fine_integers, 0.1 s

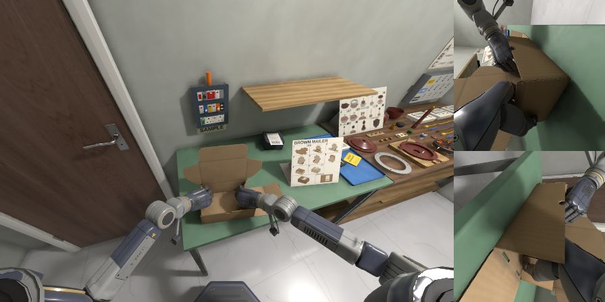R 498 -81 21, 75 3 -67, -4 100 -1, 0, tips 15 42 124, 22 57 126, 4 53 124, -12 51 120, -28 53 109. L 470 111 48, 69 11 -72, -15 99 1, 15, tips 17 -35 123, 21 -68 125, 4 -64 125, -12 -62 122, -28 -64 109. Base. Head 0 43. Camera 113 -1 669, 73 0 -68, 0 -100 0
49824,-8084,2147,-537,22992,142,0,1528,4228,12396,2239,5670,12553,415,5287,12438,-1202,5083,12021,-2751,5254,10879,47002,11064,4846,-1732,23695,780,1542,1690,-3531,12311,2101,-6757,12470,387,-6390,12503,-1229,-6154,12153,-2770,-6361,10928,0,0,0,-9,7488

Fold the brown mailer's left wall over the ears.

49953,-8300,739,-418,22647,-111,17,1817,6986,11044,1990,4024,11921,453,4666,12122,-1193,5012,11987,-2750,5157,10881,47076,11121,5109,-1761,23676,794,71,1843,-5713,11398,2032,-5256,11991,433,-5273,12028,-1231,-6144,12155,-2772,-6398,10931,-10,10,-1,-13,7485
